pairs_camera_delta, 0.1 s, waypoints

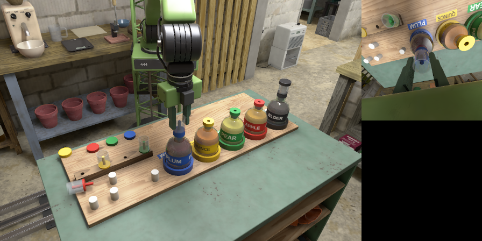R -4 15 795, -2 82 57, 84 -30 45, 34. Base. Camera 638, 2 -82 -58

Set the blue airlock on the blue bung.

position x=+0 y=-2 z=-1 rotation rx=-0.1 ry=+0.0 rz=+0.0 grip=-34 | base forward=+0 left=+1 turn_left=+0.0
